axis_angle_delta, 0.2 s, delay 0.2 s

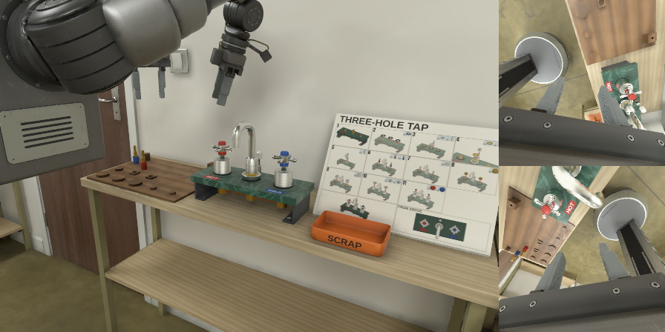R 515 -101 314, -13 27 -96, -61 -78 -14, 54. L 460 102 310, 0 0 -100, 91 -42 0, 54. Base. Camera -196 -700 434, 78 55 -31, 58 -81 1

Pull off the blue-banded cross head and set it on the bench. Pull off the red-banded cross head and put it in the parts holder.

right position: 1.4 -0.4 1.4; rotation: -0.69 -0.42 0.60 14.8
left position: 0.0 0.0 0.0
